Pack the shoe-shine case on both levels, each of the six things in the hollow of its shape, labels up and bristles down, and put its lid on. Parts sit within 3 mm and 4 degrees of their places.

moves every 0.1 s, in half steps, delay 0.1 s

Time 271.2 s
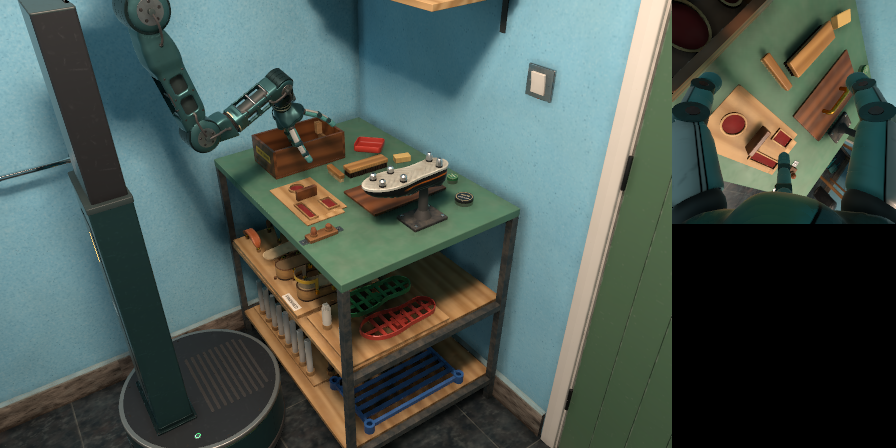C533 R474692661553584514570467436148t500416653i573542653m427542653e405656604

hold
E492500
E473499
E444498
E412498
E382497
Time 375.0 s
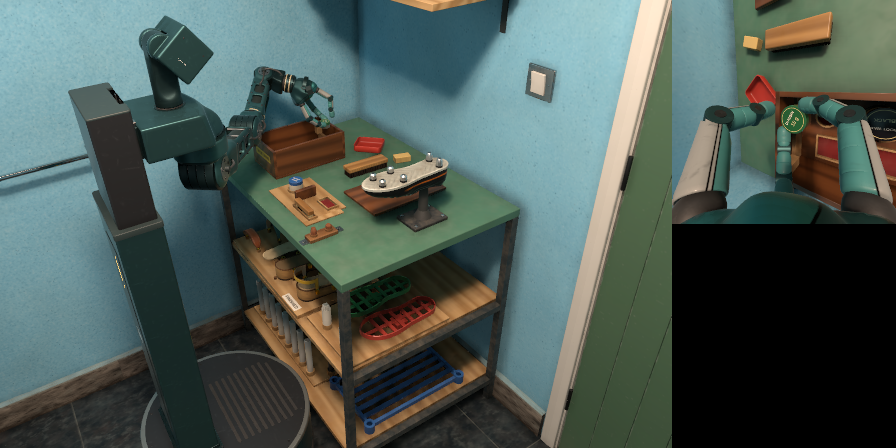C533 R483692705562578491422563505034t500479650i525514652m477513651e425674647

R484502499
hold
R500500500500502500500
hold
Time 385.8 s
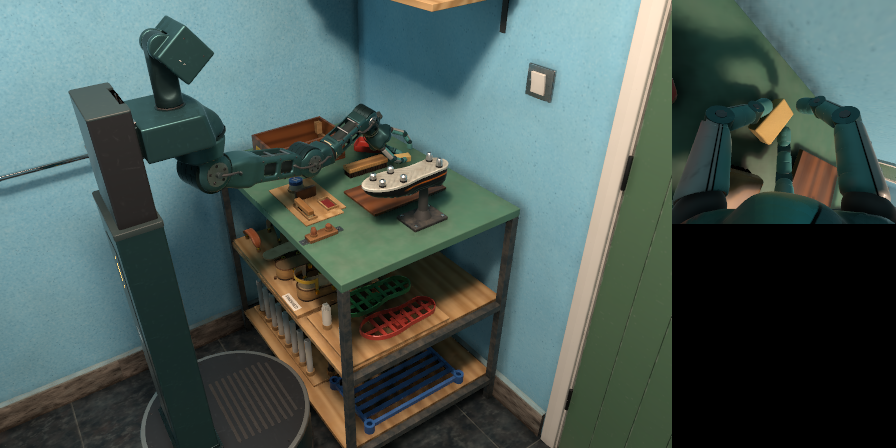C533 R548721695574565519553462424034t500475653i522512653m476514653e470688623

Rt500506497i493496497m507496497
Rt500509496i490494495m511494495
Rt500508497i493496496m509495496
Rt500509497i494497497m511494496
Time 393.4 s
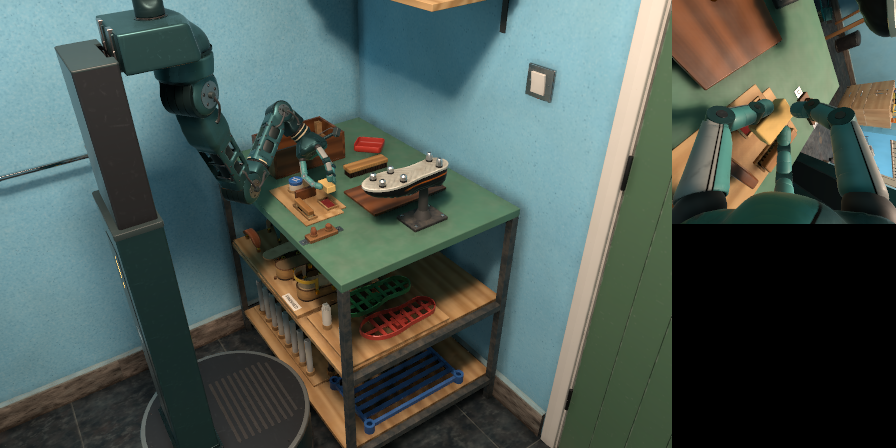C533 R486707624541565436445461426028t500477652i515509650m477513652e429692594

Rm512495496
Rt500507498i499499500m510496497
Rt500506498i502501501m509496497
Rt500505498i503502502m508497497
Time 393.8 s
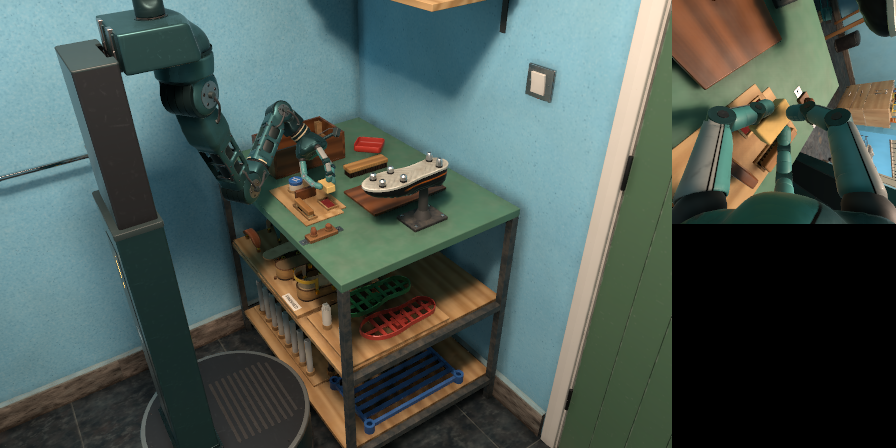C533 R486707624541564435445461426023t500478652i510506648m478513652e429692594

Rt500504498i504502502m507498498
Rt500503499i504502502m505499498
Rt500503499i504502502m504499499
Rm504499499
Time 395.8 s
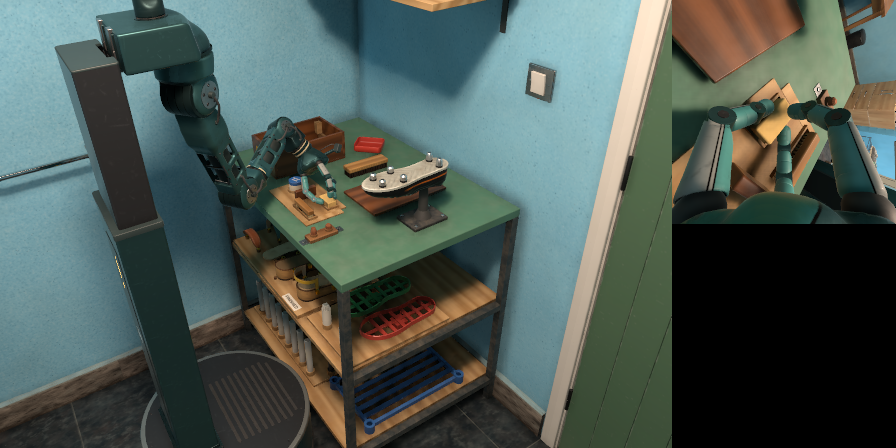C533 R486720625541565436446461426025t500477653i512507650m478513652e427694590

Rt500501499
hold
Rt500503499i501500500m503499499
Ri499499499m503499499
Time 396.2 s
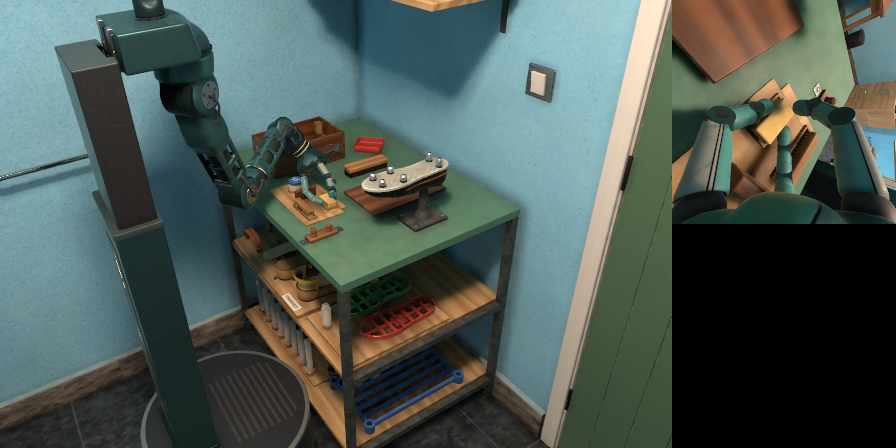C533 R486720625541565436446461426031t500476653i518511652m477513653e427694590

Rt500505498i497498498m505497498
Rt500501499i502501500m501500499
Rt500497499i503502500m497502500
Rm498501499
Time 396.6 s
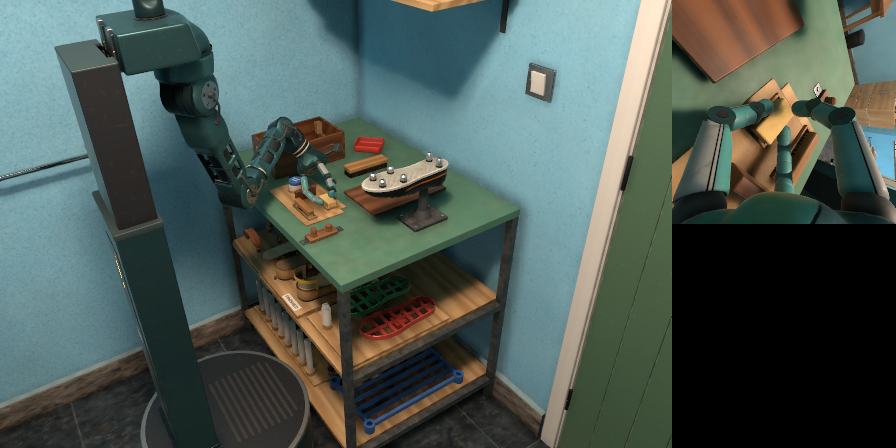C533 R486720625541565436446461426029t500477653i517510651m477513652e427694590

Rt500497499i504502500m497502499
Rt500495499i504502500m496502500
Rt500493501i504502501m495503502
Ri504503501m494503502
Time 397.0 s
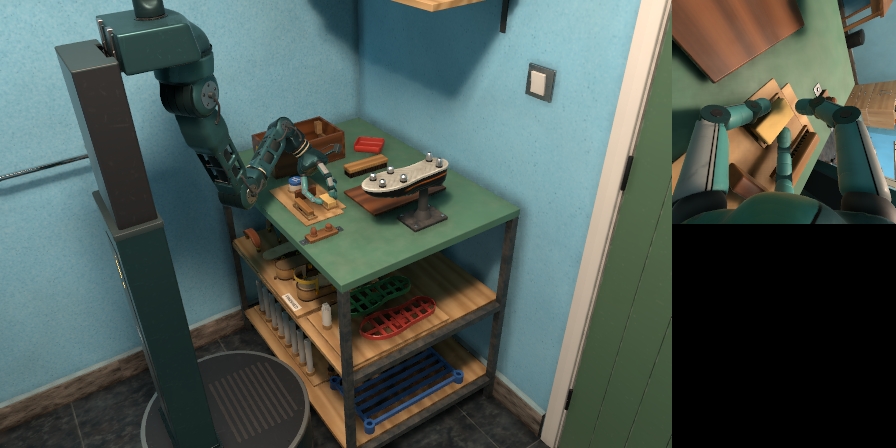C533 R486720625541565436446461426037t500473651i522513651m476514651e427694590

Ri505503501
hold
Ri503502500m494503501
Rm494503502
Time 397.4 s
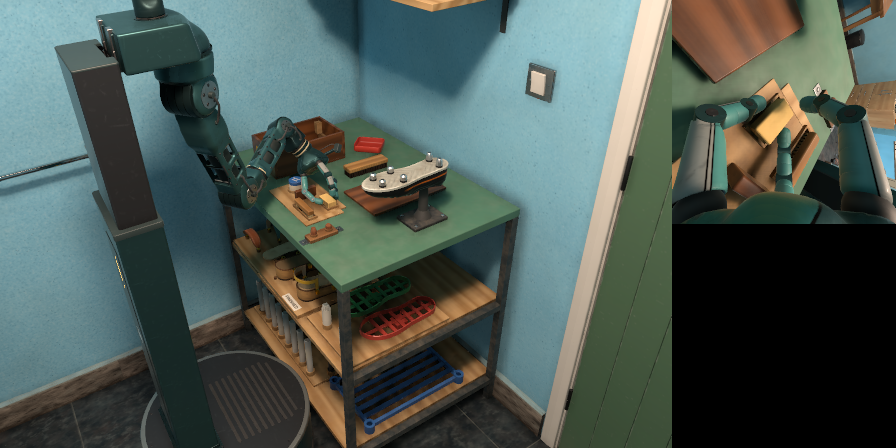C533 R486720625541565436446461426045t500467653i527515652m475515651e427694590

hold
hold
R500498500m501499500
R498494503t500494500i506503500m497502499
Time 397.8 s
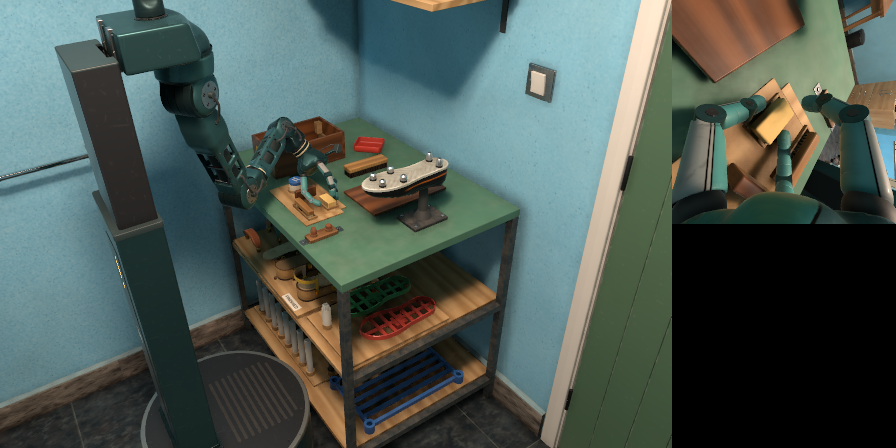C533 R486720625541565436446461426051t500467653i528516652m470518653e427694590

R494490510t500489500i510506500m492505499
R487478520t500484500i514508500m487508500
R483466530t500483500i516509500m484509500
R487452542502500504500t500482500i517510500m484509500
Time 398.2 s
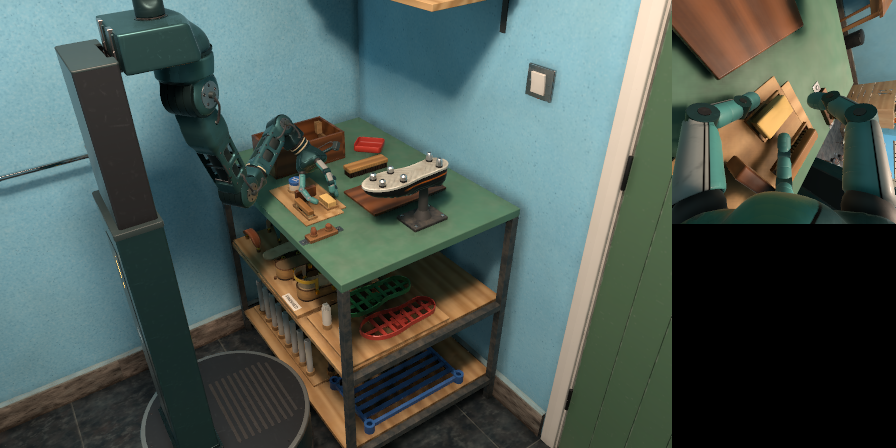C533 R485718627541565436446461426068t500457653i536521653m463521653e427693592

R496444550506500509500t500486500i513508500m487507500
R516448560515498514500
R537458569523496520500
R556474579533494523500
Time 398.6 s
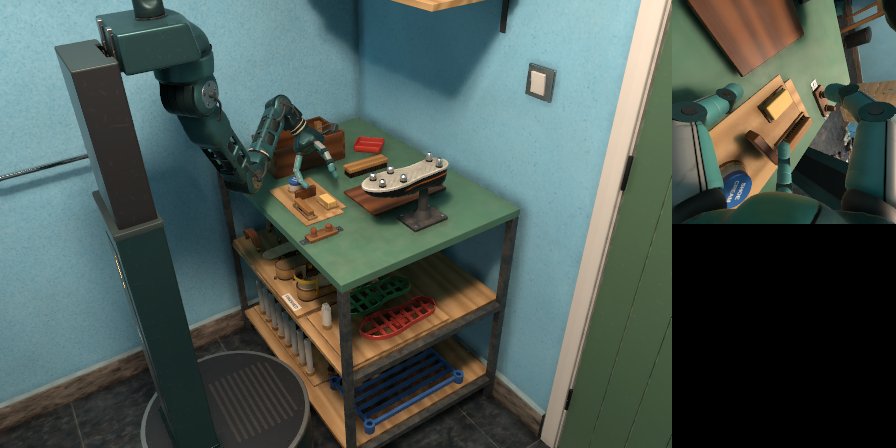C533 R484707637538571440449462423106t500438653i553531653m447531653e431688603

R571488586538494527500
R580498587544496528500
R582504584548500529500
R581510578553504529500
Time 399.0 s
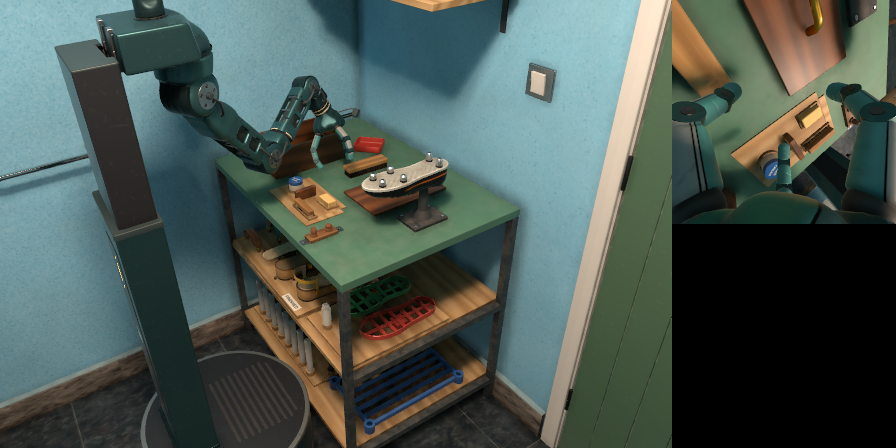C533 R497704656524589462458474413108t500437653i554531653m446531653e445677612

R576514570555508529500
R567518555550514525500
R554522542543516523500
R537522528532512516500
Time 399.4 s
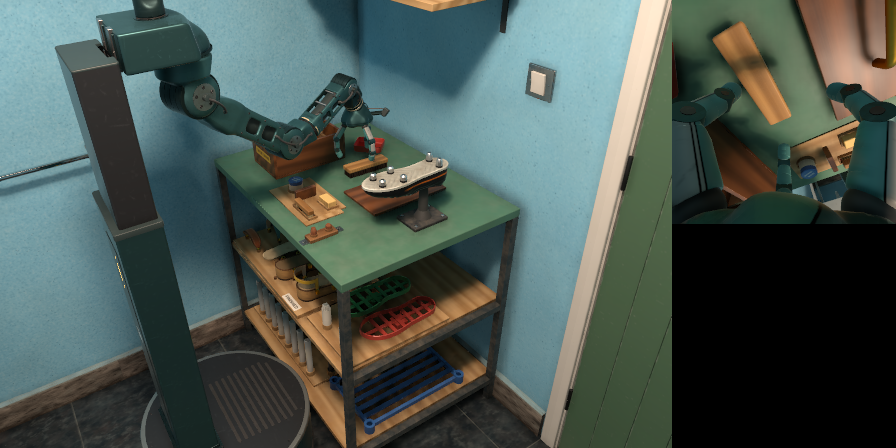C533 R512707672502600495455497411108t500437653i554531653m446531653e460667612

R521518516522510510500
R508512505
hold
R500502500
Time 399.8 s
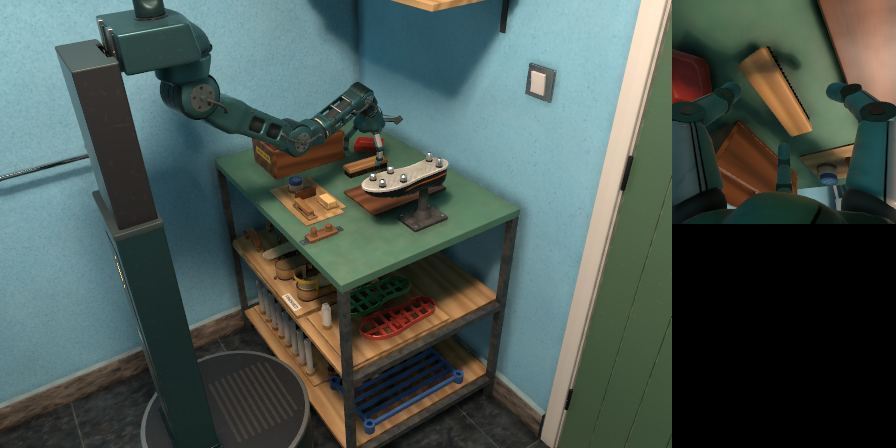C533 R518711677493599512449507414108t500437653i554531653m446531653e465665610

hold
Rt500491500i491495500m490506500
Rt500496502i482490500m494504501
Rt500496502i483490500m494503501
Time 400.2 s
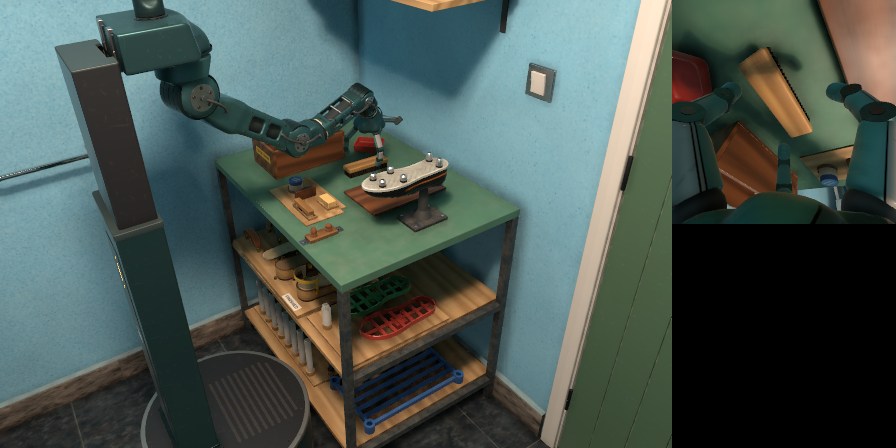C533 R518711677494599512449507415110t500436653i553531653m444532653e465665610

Rt500496501i485491500m495503500
Rt500493500i488493500m494503500
Rt500492500m494504500
Rt500493499m494503499
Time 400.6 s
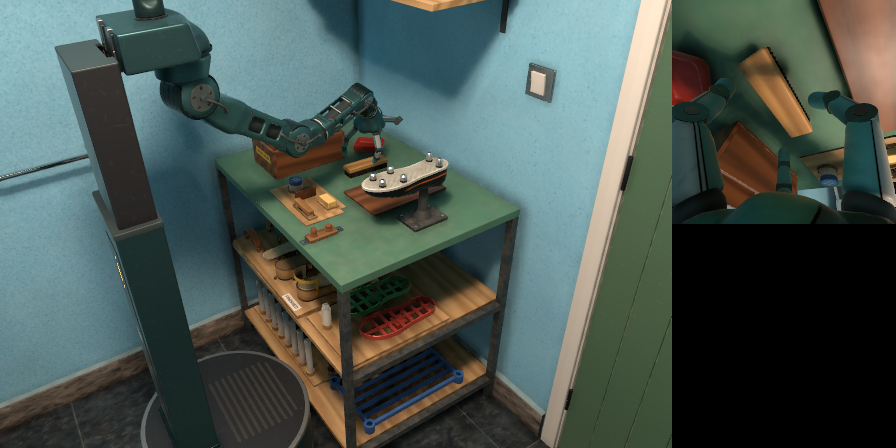C533 R518711677494599512449507414106t500428655i534519653m436537654e465665610

Rt500492499m494504499
Rt500492498m495503499
Rt500493498
Rt500494499
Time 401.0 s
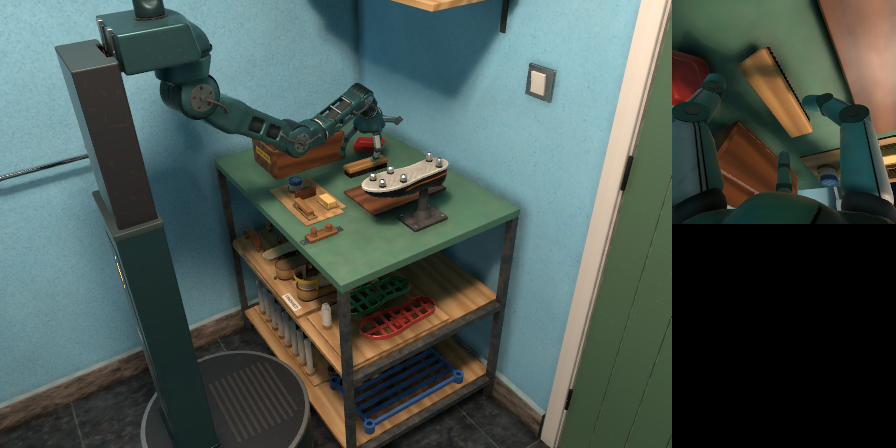C533 R518711677494599512449507414115t500418653i529517653m428542653e465665610

Rt500497499
hold
R500502500t500499500
R500508500t500499500
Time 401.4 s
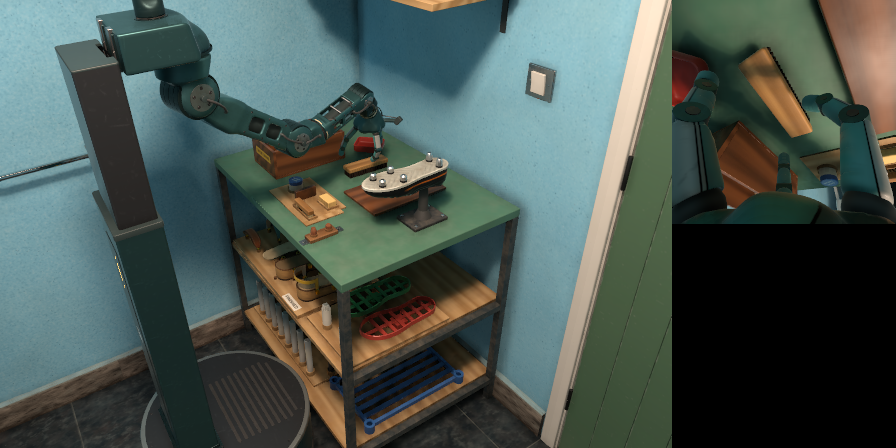C533 R518711677494599512449507414120t500413652i529517653m427542652e465665610

R499516502501500503500
R498528503t500501500
R498534503
R498534503
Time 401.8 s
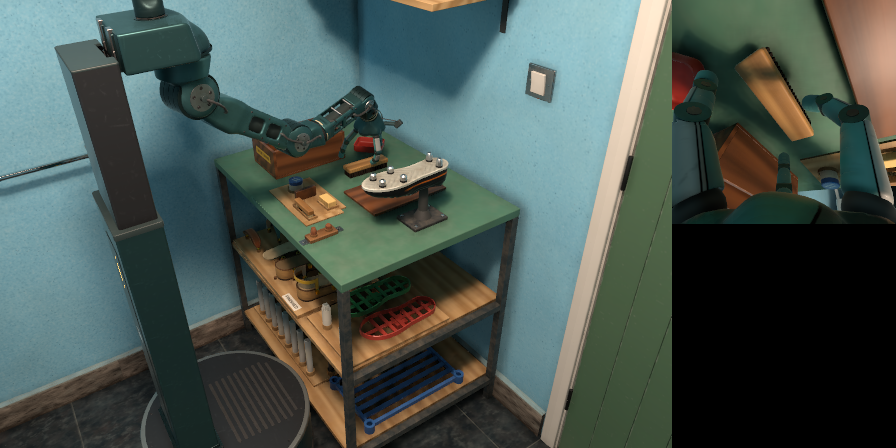C533 R517714677493599512448507415120t500412652i529516653m427542652e465665610

R498528503
R499520502
R499514502
hold
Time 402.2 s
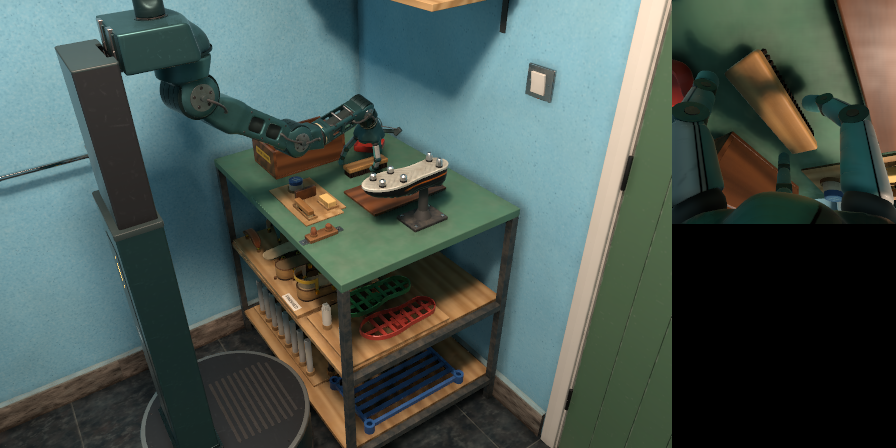C533 R517721678492599512449507414120t500413652i529516653m427542652e464665610

R500502500
hold
hold
hold
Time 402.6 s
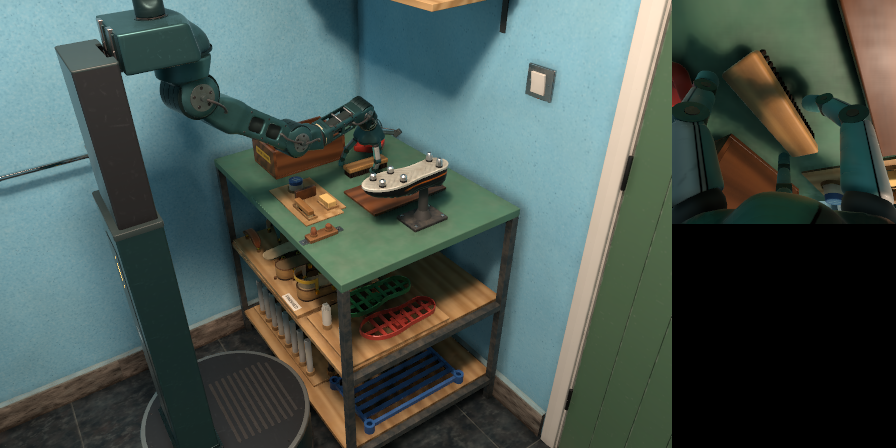C533 R517722678493599512449507415120t500413652i529516653m427542653e464665610

hold
Rt500503499i494497501m500500499
hold
Rt500505499i494496500m501500499
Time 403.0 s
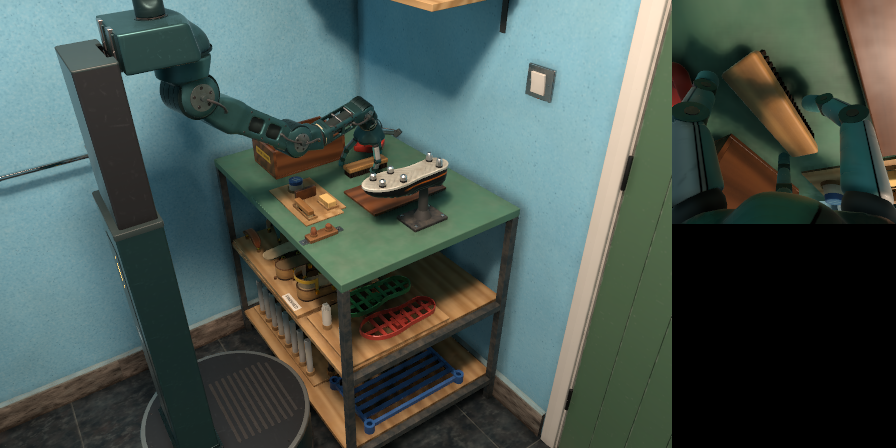C533 R517722678493599512449507415119t500414652i528516653m427542652e464665610

Rt500508501i492495499m503499500
Rt500511501m504498500
Rt500510501m504498500
Ri497498499m504498500
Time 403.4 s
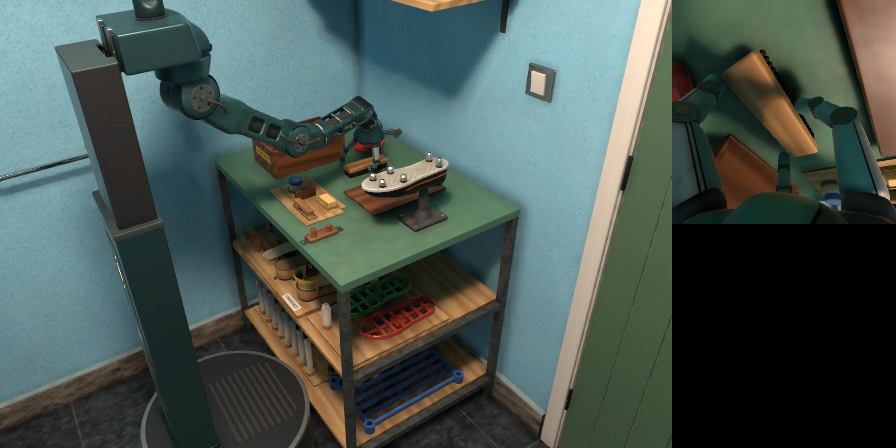C533 R517722678493599512449507415104t500423652i520511653m430541652e464665610

Rt500504501i496497499m505497501
Rt500501501i494496498m507496501
Rt500498501i492496498m508495502
Rt500497501i491495497m509495502
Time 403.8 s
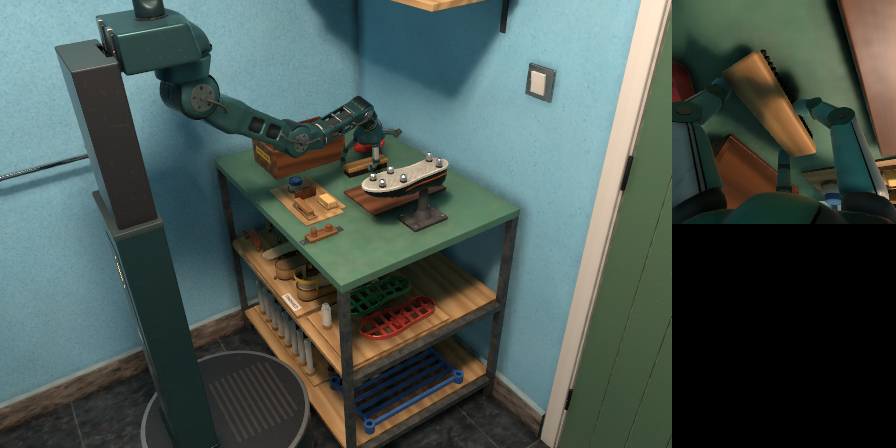C533 R517722678493599512449507415097t500428653i519511653m433538652e464665610

Rt500495500i490494495m510494502
R500500500t500494499
R500496500t500495498
R500490500t500498498m507496501
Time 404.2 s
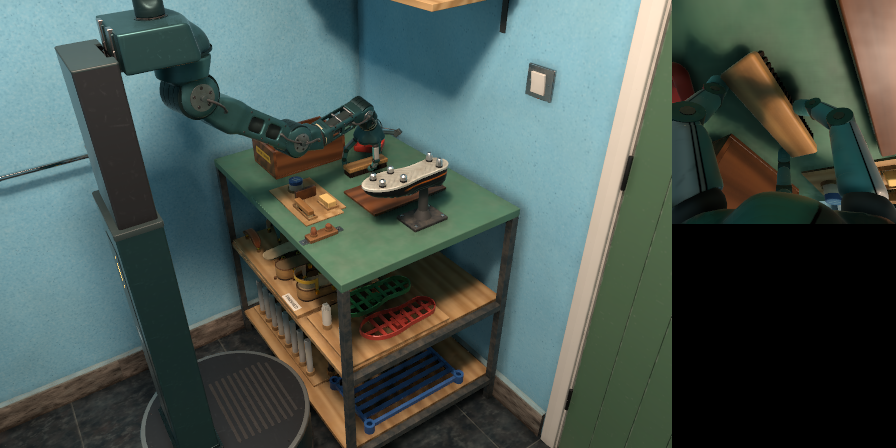C533 R517722678493599512448507415097t500422653i518510653m438536653e464665610

R500478500498496499500t500502498m506497500
R503468499496492495500t500505499m504498500
R507460500490484489500t500509500m503498499
R511458498485474486500
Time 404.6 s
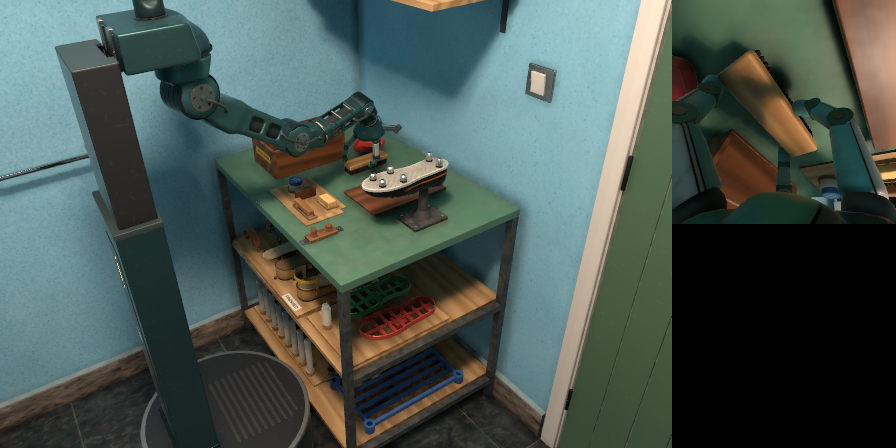C533 R517718678494599511451506413096t500421650i517510653m439535653e464665611

R516454498481464481500
R517456499477456476500
R521458504475448472500
R522460507475444469500
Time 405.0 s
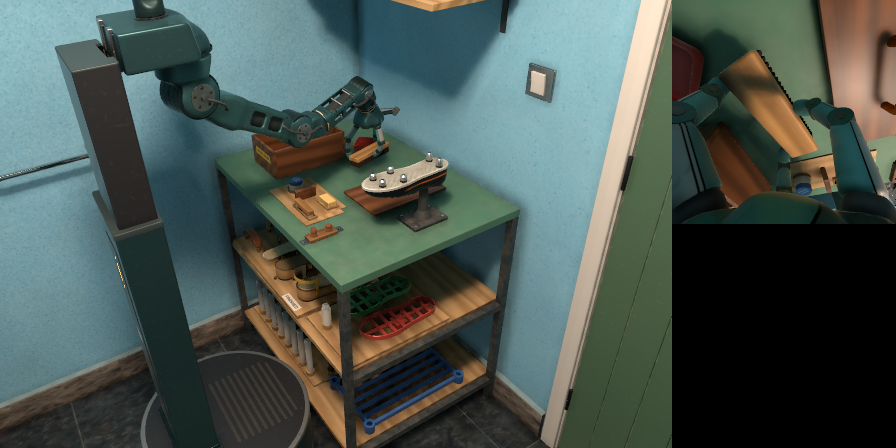C533 R521708677507600498475500403094t500425650i518510653m439535652e466659615

R521458511475442469500
R521456516476442470500
R519454522478440472500
R519454526481440471500
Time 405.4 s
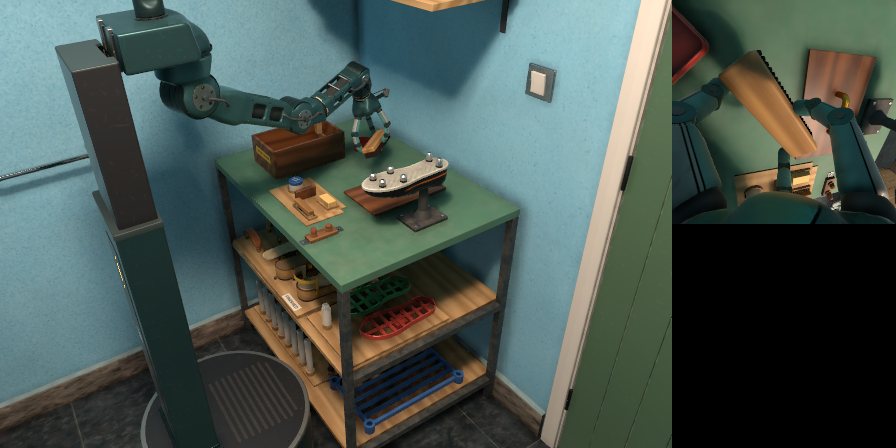C533 R526699679533594488515483403094t500425650i518510653m439535652e466652620

R514454533481440471500
R509456537482438472500
R506454542482438472500
R501456546484438473500
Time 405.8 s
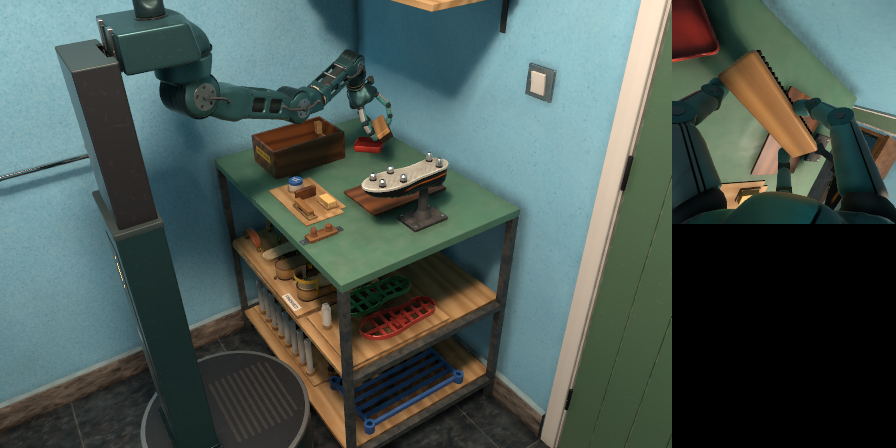C533 R530689686556583497550463422094t500425650i518510653m439535652e465647624

R496456550484438473500
R493458552487436472500
R485458557488436474500
R478460557488436474500
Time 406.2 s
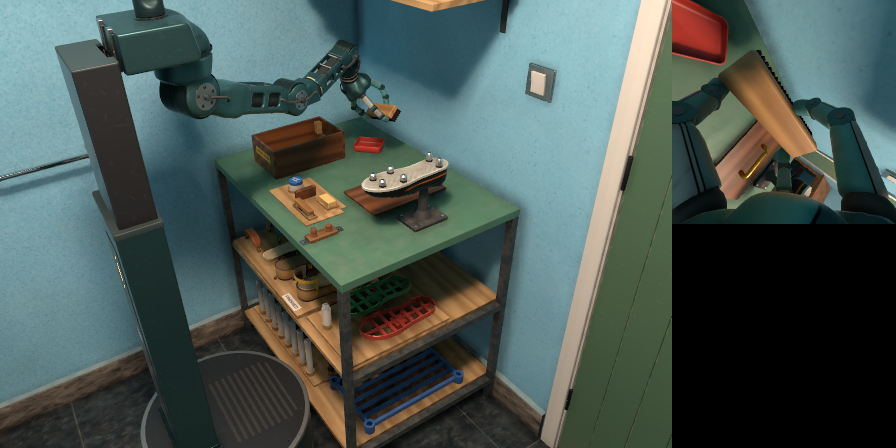C533 R530680698569570518570443456094t500425650i518510653m439535652e463642628

R471464555488436474500
R466466557488436474500
R460468555490436475500
R454472553491436473500
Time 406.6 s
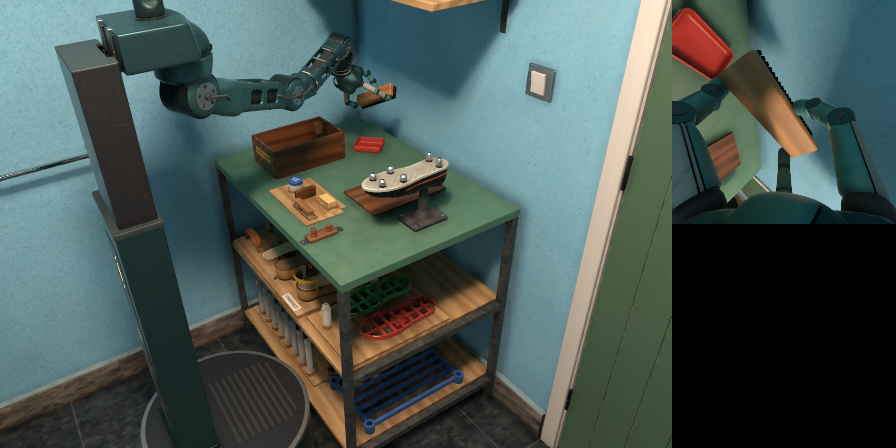C533 R524672711566559545568427496094t500425650i518510653m439535652e461640631

R448476552491436473500
R443478549493436474500
R439480544493434474500
R435484539493434474500
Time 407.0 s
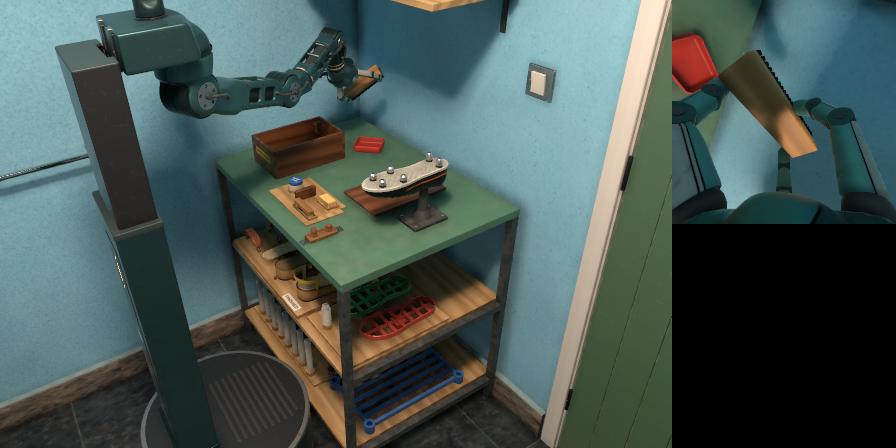C533 R512666722549551570546416529094t500425650i518510653m439535652e458639633

R432488535493436474500
R431492529494436472500
R427494524494436472500
R427498517494436472500
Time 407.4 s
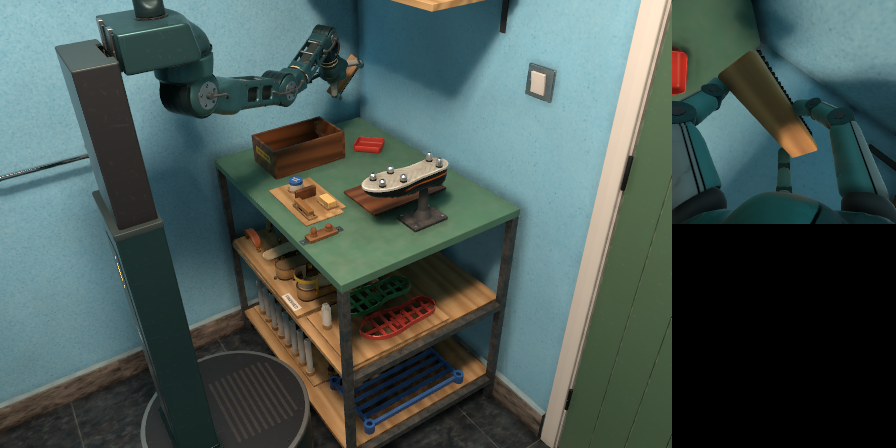C533 R497664730521548585510412547094t500425650i518510653m439535652e455639634

R428502513495434471500
R429506507497436472500
R431510501497436472500
R432514494495436471500
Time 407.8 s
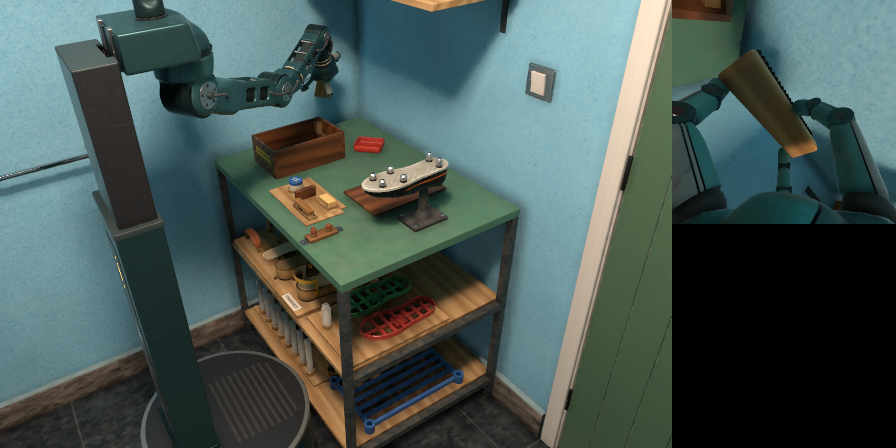C533 R480664733489550586469416545094t500425650i518510653m439535652e452640636

R437516490496438469500
R440518485497438467500
R445524481496438466500
R450526477496438466500
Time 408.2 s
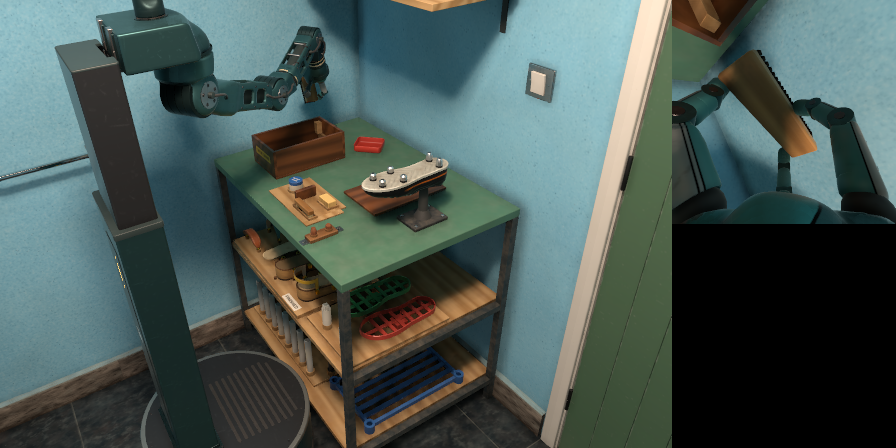C533 R466668731464558573434429524094t500425650i518510653m439535652e449643636

R457528475498440466500
R462530473499440464500
R468532472498440463500
R476534470496442462500
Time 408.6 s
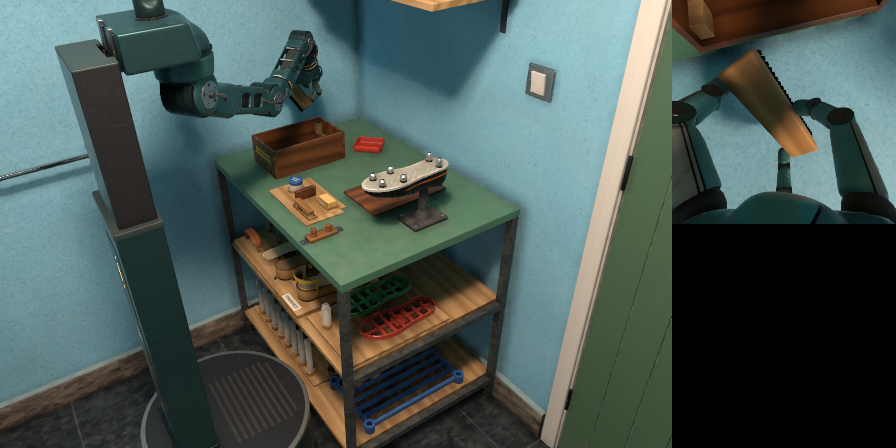C533 R456674725452571552414449490094t500425650i518510653m439535652e445648636

R482534469497442460500
R488534471498442458500
R494532472498444458500
R498532473498446458500
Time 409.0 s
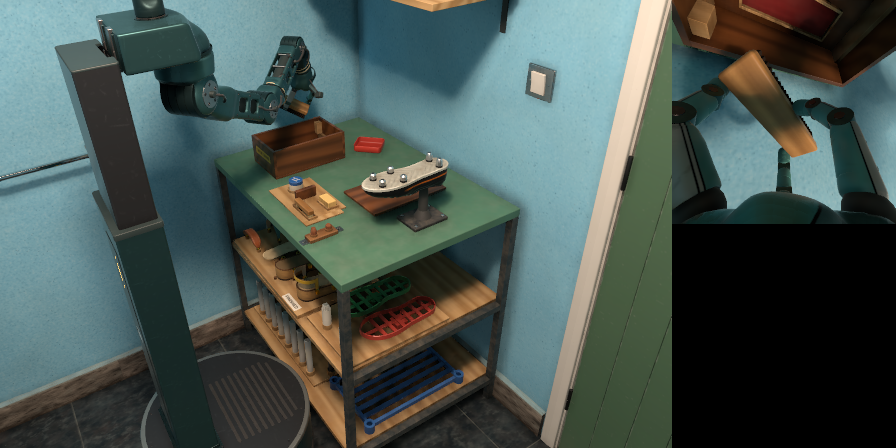C533 R452682718457585530416475452094t500425650i518510653m439535652e441653635

R503530476499448457500
R509528479499452457500
R508522484499458464500
R509518487500466471500
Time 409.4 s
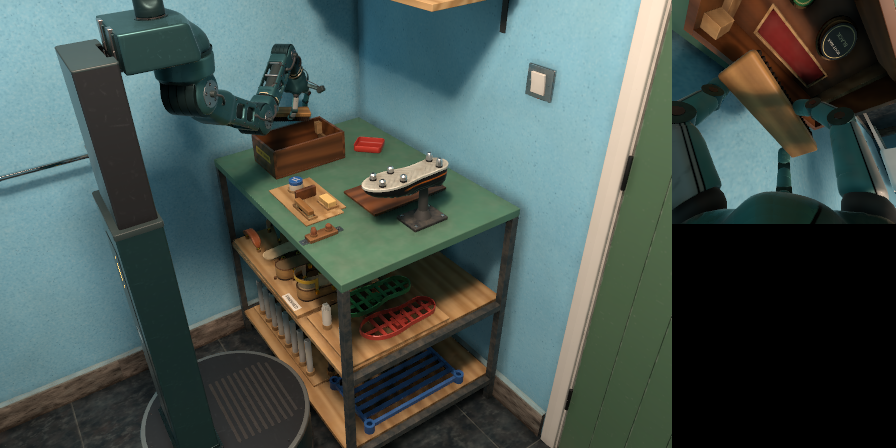C533 R453689713478596517436499423093t500426650i518510653m439535652e436660632

R508512491500478478500
R504506493500486486500
R502502497
hold
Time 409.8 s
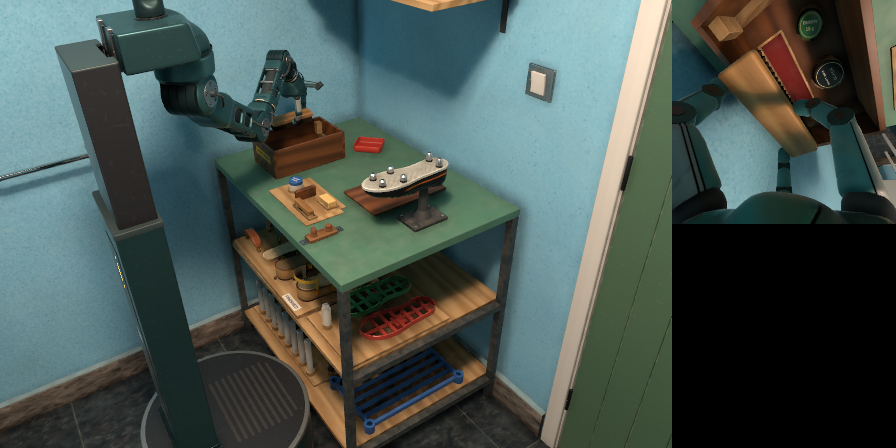C533 R455692711492599513452508413093t500426650i518510653m439535652e434664630

R500498500500500500500
hold
hold
hold
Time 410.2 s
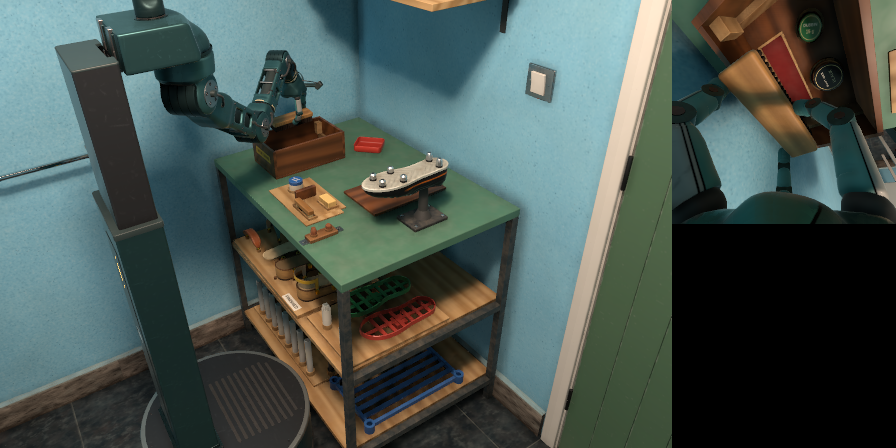C533 R455692711493599513453508412093t500426650i518510653m439535652e434664630

hold
hold
hold
R501512498498500499500
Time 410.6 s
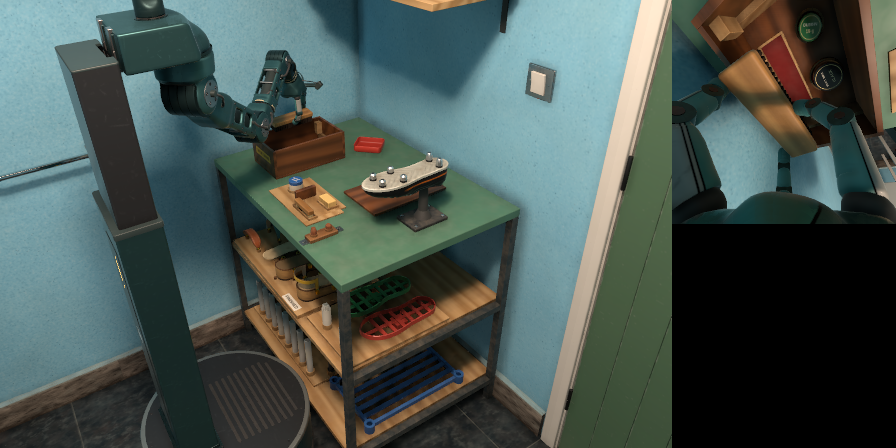C533 R455692711492599513453508412093t500426650i518510653m439535652e434664630

R501528498497502498500
R501548498493502496500
R500562500492504495500
R500570500493504493500
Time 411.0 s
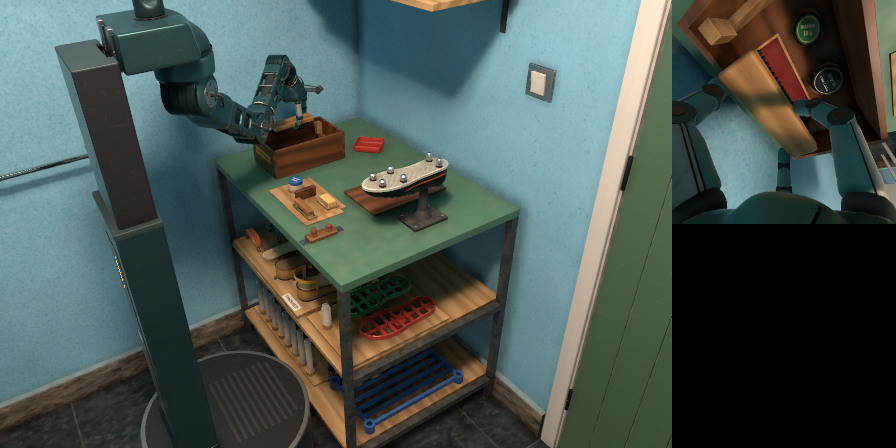C533 R456698710494599511452507412093t500426650i518510653m439535652e434665629

R500570500497502493500
R500560500500502496500
R499546502502500497500
R499532502502500497500
